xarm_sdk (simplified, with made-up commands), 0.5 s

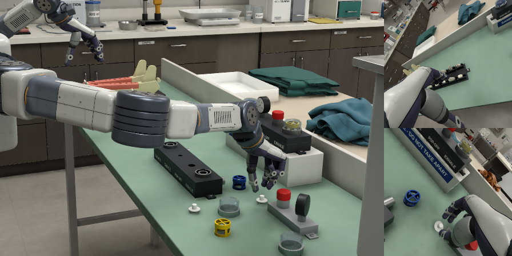R 580 -472 49, 0 0 -100, 100 0 0, 23, tips 15 28 124, 24 66 126, 6 65 125, -10 40 66, -21 39 60. L 500 229 258, 0 0 -100, -100 0 0, 96, tips 15 12 123, 21 -106 124, 4 -106 125, -13 -107 122, -28 -104 102. Base. Camera -401 -1368 605, 61 73 -30, 77 -64 1
right.set_servo_cartesian([579.9, -471.6, 49.2, 180.0, 0.0, 90.0])
right.set_gripper_position(199)
right.move_thumb(15.1, 27.8, 124.5)
right.move_index(23.6, 65.6, 125.5)
right.move_middle(6.0, 65.0, 125.4)
right.move_ring(-10.3, 40.4, 65.7)
right.move_little(-21.1, 38.9, 59.7)
left.set_servo_cartesian([500.0, 228.7, 258.1, 179.9, 0.0, -90.0])
left.set_gripper_position(850)
left.move_thumb(15.1, 12.0, 123.1)
left.move_index(21.1, -105.6, 124.2)
left.move_middle(4.0, -106.2, 125.3)
left.move_ring(-12.5, -106.9, 121.5)
left.move_little(-28.1, -104.4, 102.2)
base.move(0.0, 0.0, 0.0)

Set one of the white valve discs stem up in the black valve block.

right.set_servo_cartesian([581.4, -472.0, 22.9, 180.0, 0.0, 90.0])
right.set_gripper_position(19)
right.move_thumb(15.3, 38.2, 124.5)
right.move_index(23.7, 53.8, 125.7)
right.move_middle(6.0, 55.1, 125.5)
right.move_ring(-10.4, 40.5, 65.5)
right.move_little(-21.0, 38.9, 60.4)
left.set_servo_cartesian([500.2, 228.8, 258.3, 180.0, 0.0, -90.0])
base.move(-0.1, -0.2, 0.0)
